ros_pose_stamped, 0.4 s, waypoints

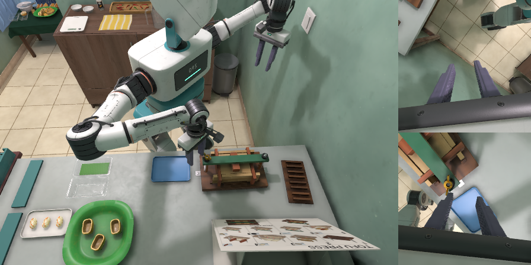R 356 -228 959, 1 -1 -100, -5 -100 1, 50. L 340 240 1111, 0 0 -100, -100 2 0, 41. Base. Camera 635 -567 1712, -37 47 -80, 77 64 2
right_pose: {position: {x: 0.3562, y: -0.2278, z: 0.9595}, orientation: {x: 1.000, y: -0.023, z: 0.003, w: 0.004}}
right_gripper: {position: 0.0495}
left_pose: {position: {x: 0.3397, y: 0.2395, z: 1.1114}, orientation: {x: -0.700, y: 0.714, z: 0.000, w: 0.000}}
left_gripper: {position: 0.0410}
base: {forward: 0.0000, left: 0.0000, turn_left: 0.000}

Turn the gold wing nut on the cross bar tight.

right_pose: {position: {x: 0.3760, y: -0.2013, z: 0.9589}, orientation: {x: 1.000, y: 0.022, z: 0.000, w: 0.000}}
right_gripper: {position: 0.0498}
left_pose: {position: {x: 0.3402, y: 0.2395, z: 1.1112}, orientation: {x: -0.700, y: 0.714, z: 0.000, w: 0.001}}
